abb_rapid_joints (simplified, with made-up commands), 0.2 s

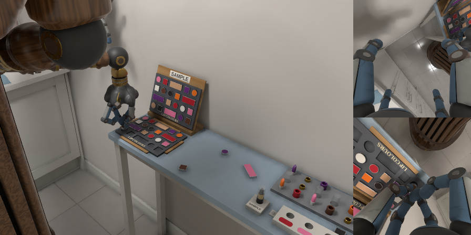R joints -89 74 108 120 114 82 70, 488 -16 45, 1 0 -100, 25 97 0, 7, tips 0 -9 179, 34 0 132, 0 17 178, 17 0 149. L joints 54 100 -87 110 -80 90 -34, 642 258 328, 0 0 -100, 0 -100 0, 195, tips 0 110 179, 110 0 179, 0 -110 179, -110 0 179. Torso joints 416. Base. Camera -353 -693 709, 76 39 -52, 46 -89 0
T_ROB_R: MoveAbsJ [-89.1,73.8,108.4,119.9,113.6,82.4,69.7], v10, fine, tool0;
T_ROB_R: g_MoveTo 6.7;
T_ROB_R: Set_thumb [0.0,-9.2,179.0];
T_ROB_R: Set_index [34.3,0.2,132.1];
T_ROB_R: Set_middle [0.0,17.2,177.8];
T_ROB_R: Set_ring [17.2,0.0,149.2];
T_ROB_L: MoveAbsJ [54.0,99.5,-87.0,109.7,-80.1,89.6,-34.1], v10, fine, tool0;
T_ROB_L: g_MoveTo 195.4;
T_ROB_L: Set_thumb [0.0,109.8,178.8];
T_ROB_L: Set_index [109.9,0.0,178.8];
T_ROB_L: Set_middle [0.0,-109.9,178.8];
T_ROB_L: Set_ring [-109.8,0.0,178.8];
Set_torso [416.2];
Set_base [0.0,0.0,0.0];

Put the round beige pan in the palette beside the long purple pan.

T_ROB_R: MoveAbsJ [-89.2,73.8,108.7,119.6,114.0,82.2,69.9], v30, fine, tool0;
T_ROB_R: g_MoveTo 0.0;
T_ROB_R: Set_thumb [0.0,-2.6,175.4];
T_ROB_R: Set_index [34.7,0.2,132.2];
T_ROB_R: Set_middle [-0.8,9.6,173.8];
T_ROB_R: Set_ring [17.1,0.0,149.3];
Set_base [0.0,0.1,0.0];
